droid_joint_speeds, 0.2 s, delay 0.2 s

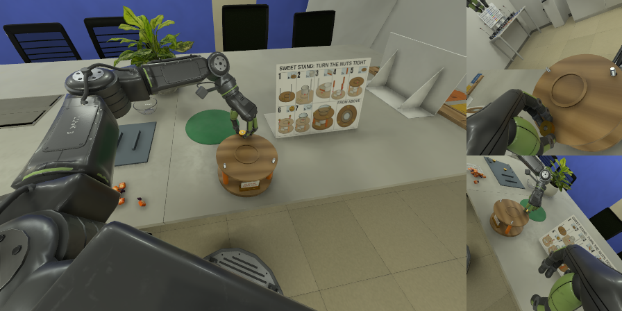R joints 130 67 -97 89 -54 89 151, 423 -319 344, -2 -2 -100, 51 86 -3, 36, tips 15 21 125, 23 72 125, 6 73 125, -10 40 66, -22 39 60. L joints 97 40 -98 78 130 -72 -68, 505 141 127, -1 -1 -100, 17 98 -1, 18, tips 16 -30 124, 25 -61 125, 5 -63 125, -10 -43 56, -22 -42 51. Torso joints 296. Base. Head 20 50. Camera 94 26 509, 60 22 -77, 34 -94 0

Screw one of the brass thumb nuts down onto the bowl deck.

[0.00, 0.00, 0.00, 0.00, 0.00, 0.00, 0.00, 0.62, 0.000, 0.000, 0.000, 0.000, 0.000, 0.000, 0.000, 0.000, 0.000, 0.000, 0.000, 0.000, 0.000, 0.000, 0.000, -0.08, -0.27, 0.11, -0.41, 0.00, -0.56, -0.69, 0.97, 0.000, 0.000, 0.000, 0.000, 0.000, 0.000, 0.000, 0.000, 0.000, 0.000, 0.000, 0.000, 0.000, 0.000, 0.000, 0.000, 0.000, 0.000, 0.00, 0.00, 0.00]
